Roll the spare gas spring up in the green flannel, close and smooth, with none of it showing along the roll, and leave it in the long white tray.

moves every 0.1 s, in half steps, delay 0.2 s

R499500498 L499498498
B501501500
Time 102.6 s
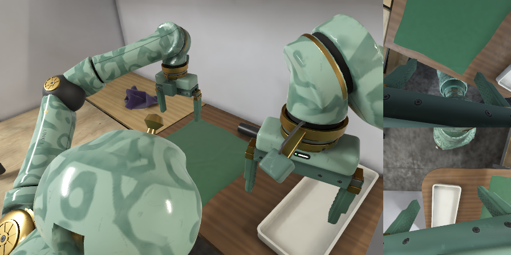C536 R534575308500600500413500549110e588549270 L486593401501600499587499451110e421559377

B503504502
B505507503
B508511505
R498498501 B511515507
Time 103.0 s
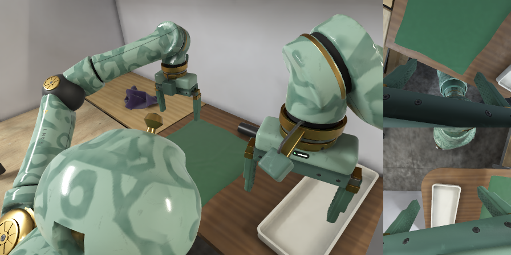C536 R533575309500600500412500548110e587549272 L485592402501600499588499452110e420558379

B514518508
B516521509
B518524511
B520527512
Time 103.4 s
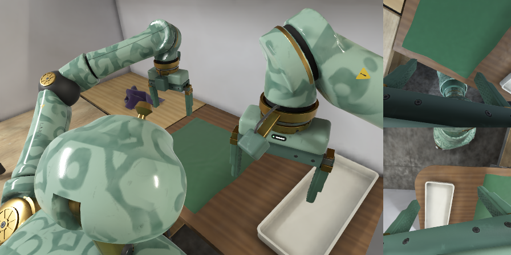C536 R528575320500600500411500546110e583549283 L478592411501600499589499454110e414558386

L498500501 B522529513
B523531513
B524532514
B525533515
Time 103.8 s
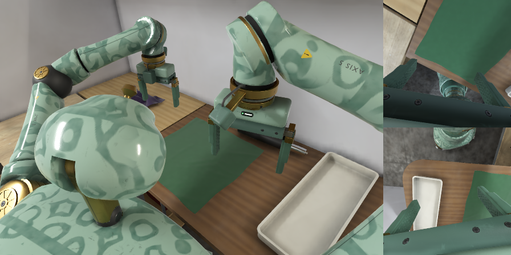C536 R520575335500600500410500543110e576549301 L466592425501600499590499457110e403558398

B526534515
B525534515
B524533515
B524532514
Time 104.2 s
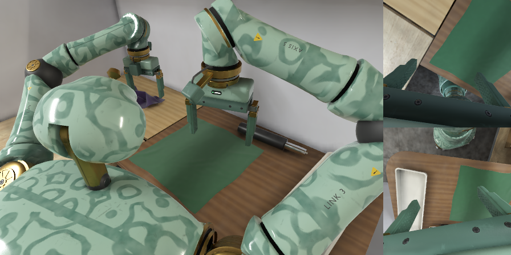C536 R509575354500600500408500539110e567549322 L452593442501600499592499461110e389559411

B524531514
B522530513
B520527512
B519525511
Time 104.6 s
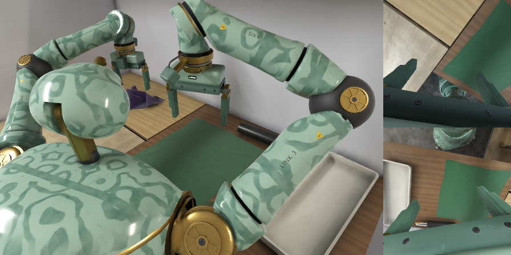C536 R498575371500600500406500535110e557549341 L437593456501600499594499465110e377559423

B517522510
B515520508
B512516507
B509512505
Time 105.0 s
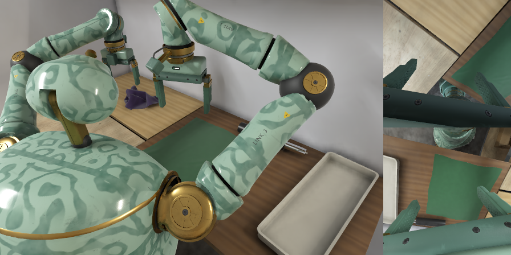C536 R489575384500600500405500532110e550549355 L426593467501600499595499468110e367559431

B506508504
B503505502
hold
hold
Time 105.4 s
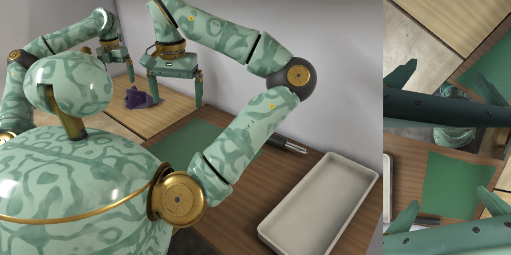C536 R487575387500600500405500531110e547549360 L422593470501600499595499469110e363559434

hold
hold
hold
hold
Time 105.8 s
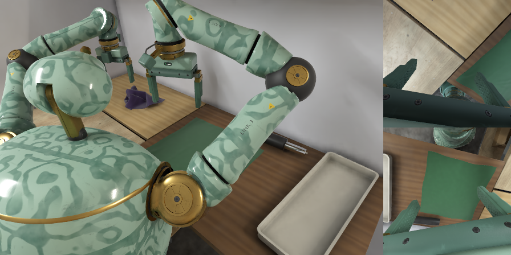C536 R487575387500600500405500531110e547549360 L422593470501600499595499469110e363559434

hold
E492500
E470499
E438498
E404497
E378497
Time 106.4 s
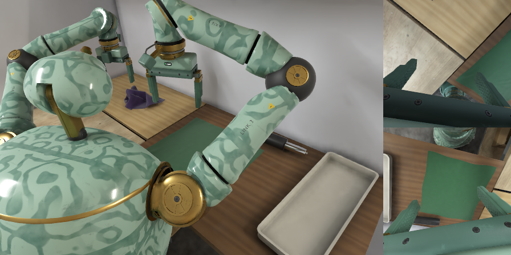C536 R487575387500600500405500531110e547549360 L422593470501600499595499469110e363559434

E365497
E367497
E385497
E416497
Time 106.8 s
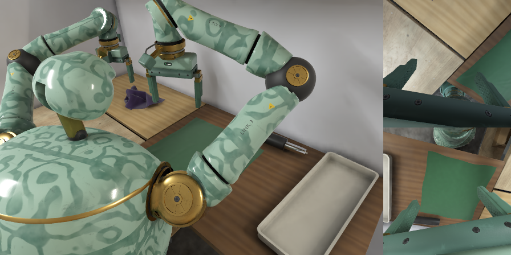C536 R487575387500600500405500531110e547549360 L422593469501600499595499469110e363559434

hold
hold
hold
hold
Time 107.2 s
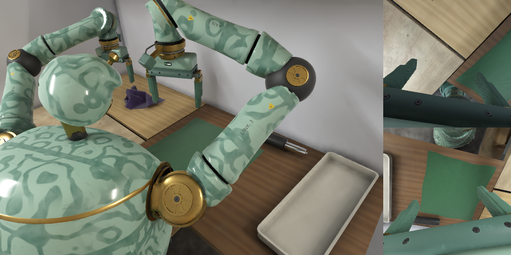C536 R487575387500600500405500531110e547549360 L422593469501600499595499469110e363559434

hold
hold
hold
R528520516502520501500 L501508485500506500491
R555540532503540504495 L503516472500512500482
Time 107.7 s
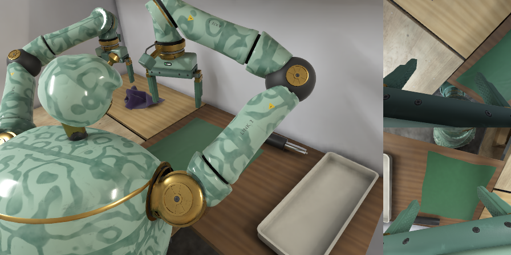C536 R487575387500600500405500531110e547549360 L422593469501600499595499469110e363559434

R568550538502548505500 L506518470500514500500
R565548539503548504492 L506518470500514500473
R562546538503548504500 L504520466500514500500
R564546538504548502500 L501524462500514500473
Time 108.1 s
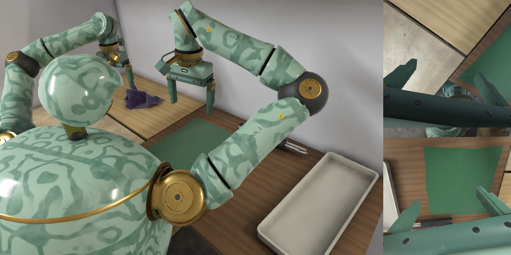C536 R501585396497600502422496563102e555558356 L423597463501600500591499459086e360560435

R569548541504548502500 L504526462500514500500
R572552545505548503495 L504526464500516500490
R572552545506548501500 L504526466498516499500
R571550542506548501500 L504526466497514501491
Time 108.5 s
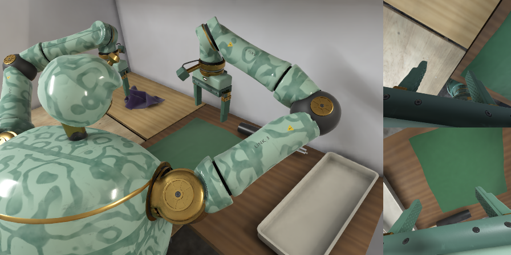C536 R515596405496600506448493585097e561567352 L424603455501600500586500449064e357563435

R571550542506550501500 L504530464499514502500
R571550542506550501495 L504530464500514500491
R571548542505548498500 L504534464500514500500
R571548542505548498500 L503536463500514500491
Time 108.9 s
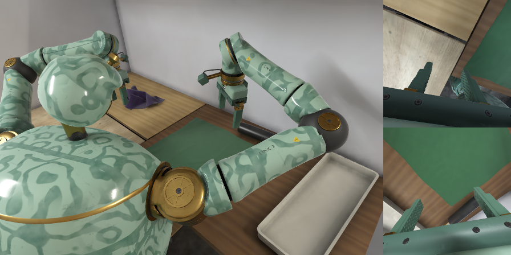C536 R528605412497599510477489597092e565575349 L425608449500600500581500442046e355566436

R572550543507548499500 L504534464500514500500
R574552544507548499495 L504532466498514499491
R572550543506548496500 L503532468498514499500
R569548541506548496500 L504532470500514500500
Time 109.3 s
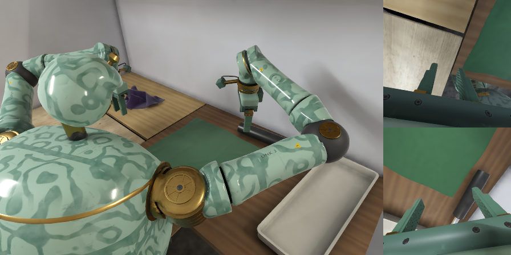C536 R543616421501599514512486598087e566581349 L426616442500600500575500434028e354570437

R565546539506548496500 L501520480
R565544539506548496495 L502506492500504500500
R567546540507548495500
R564544538506546496500
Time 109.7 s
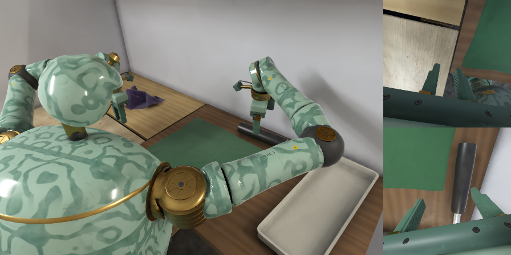C536 R557626430508599515544483588082e566586352 L426620438500600500570500429028e355572438

R541528525505530498500
R515508510
hold
hold
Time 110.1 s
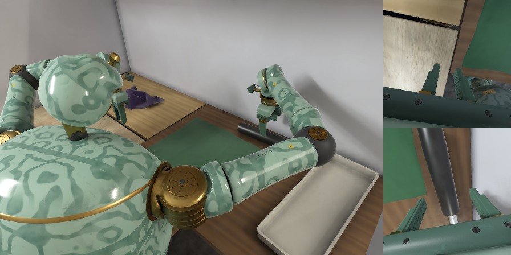C536 R567632435513598516563480575082e566589355 L426620438500600500570500429028e355572438

hold
hold
R498498499
R498496499
hold
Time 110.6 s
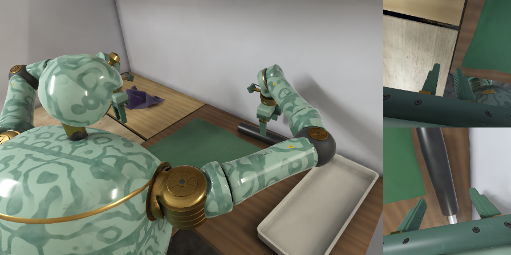C536 R566632435513598516562479575082e566589355 L426620438500600500570500429028e355572438

hold
hold
R496534498500500500494
R495566497499500497484
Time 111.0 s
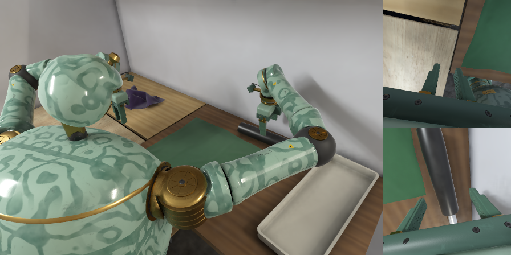C536 R566632435513598516562479576082e566589355 L426620438500600500570500429028e355572438

R499580502
R505568507
R507556508
R504540504
